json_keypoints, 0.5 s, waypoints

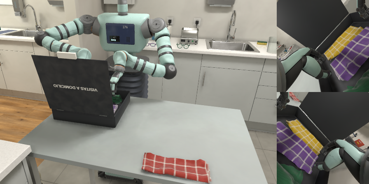R 425 -141 101, 9 0 -100, 100 -1 9, 33, tips 13 17 105, 18 62 105, 4 63 105. L 427 55 101, 9 -1 -100, -100 1 -9, 33, tips 13 -17 105, 18 -62 105, 4 -62 106. Base. Camera 1409 391 598, -88 -18 -43, -20 98 1
{"right": {"points": [414.6, -140.5, 220.0, 398.8, -140.6, 98.1, 451.7, -141.1, 102.9], "thumb": [13.3, 16.6, 104.6], "index": [17.7, 62.0, 105.2], "middle": [3.9, 62.6, 104.9]}, "left": {"points": [415.4, 56.2, 220.5, 400.2, 55.4, 98.6, 452.8, 55.1, 103.5], "thumb": [12.8, -16.5, 104.7], "index": [17.8, -62.0, 105.2], "middle": [3.7, -61.9, 105.5]}, "base": [0.0, 0.0, 0.000]}

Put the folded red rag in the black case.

{"right": {"points": [454.6, -114.9, 255.3, 448.1, -115.3, 132.5, 501.1, -115.8, 141.5], "thumb": [13.3, 16.2, 104.6], "middle": [3.8, 62.6, 105.0]}, "left": {"points": [455.8, 84.8, 255.1, 449.8, 84.3, 132.3, 502.3, 83.9, 141.4], "thumb": [13.0, -16.8, 104.9], "index": [17.7, -61.6, 105.5], "middle": [3.7, -62.1, 105.6]}, "base": [-0.1, 0.1, 0.000]}
